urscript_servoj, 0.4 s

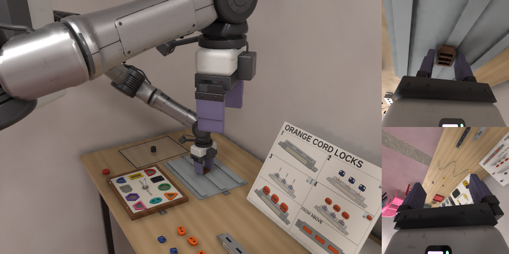R joints 99 23 -82 77 -85 103 -125, 599 -109 558, 0 0 -100, 0 100 0, 94. L joints -6 53 -16 75 57 -63 -28, 325 572 28, 0 0 -100, 42 91 0, 45. Torso joints 521. Base. Camera 757 -636 778, -34 85 -41, 93 36 -2
servoj([1.7233, 0.3997, -1.4373, 1.3433, -1.4751, 1.7895, -2.1781]) # right
rq_move(0) # right
servoj([-0.1001, 0.9326, -0.2812, 1.3038, 0.9904, -1.0909, -0.4918]) # left
rq_move(132) # left
set_torso([0.521])
set_base([0.000, 0.000, 0.0000])

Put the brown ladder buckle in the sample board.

servoj([-0.0982, 0.9304, -0.2826, 1.2993, 0.9891, -1.0890, -0.4940]) # left
rq_move(168) # left
set_base([0.000, 0.000, 0.0003])
